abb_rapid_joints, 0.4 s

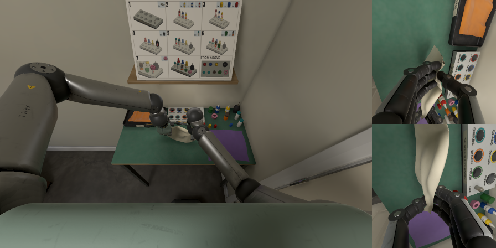R joints 17 2 -36 94 16 -96 26, 549 -44 105, 24 -3 -97, 96 -12 24, 0, tips 0 -19 143, 23 -4 145, 0 -1 146, -23 -3 145. L joints 91 24 -121 102 -54 -25 -15, 554 114 130, 35 0 -94, 94 0 35, 0, tips 0 15 144, 23 4 144, 0 -2 147, -23 2 144. Torso joints 867. Base. Head 0 54. Camera 128 1 784, 58 0 -81, 0 -100 0
T_ROB_R: MoveAbsJ [17.1,1.9,-36.0,93.8,16.5,-96.4,26.5], vmax, fine, tool0;
T_ROB_R: g_MoveTo 0.0;
T_ROB_R: Set_thumb [0.0,-18.5,143.4];
T_ROB_R: Set_index [23.0,-3.5,144.9];
T_ROB_R: Set_middle [0.0,-1.1,145.8];
T_ROB_R: Set_ring [-23.0,-3.3,145.1];
T_ROB_L: MoveAbsJ [91.2,24.2,-121.4,102.2,-53.9,-25.1,-15.4], vmax, fine, tool0;
T_ROB_L: g_MoveTo 0.0;
T_ROB_L: Set_thumb [0.0,14.5,143.6];
T_ROB_L: Set_index [23.0,3.9,144.4];
T_ROB_L: Set_middle [0.0,-2.2,147.5];
T_ROB_L: Set_ring [-23.0,1.7,144.5];
Set_torso [867.1];
Set_base [0.0,0.0,0.0];
Set_head [0.1,54.3];

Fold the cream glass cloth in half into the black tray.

T_ROB_R: MoveAbsJ [16.1,6.2,-37.7,101.3,14.7,-93.1,24.4], vmax, fine, tool0;
T_ROB_R: Set_thumb [0.0,-15.8,142.5];
T_ROB_R: Set_index [23.0,-3.3,145.1];
T_ROB_R: Set_middle [0.0,-4.2,144.6];
T_ROB_R: Set_ring [-23.0,-3.0,145.1];
T_ROB_L: MoveAbsJ [92.3,24.6,-121.1,105.0,-54.7,-28.3,-13.4], vmax, fine, tool0;
T_ROB_L: Set_thumb [0.0,8.9,141.0];
T_ROB_L: Set_index [23.0,4.2,144.9];
T_ROB_L: Set_middle [0.0,3.9,144.7];
T_ROB_L: Set_ring [-23.0,1.8,144.4];
Set_base [0.0,-0.1,0.0];
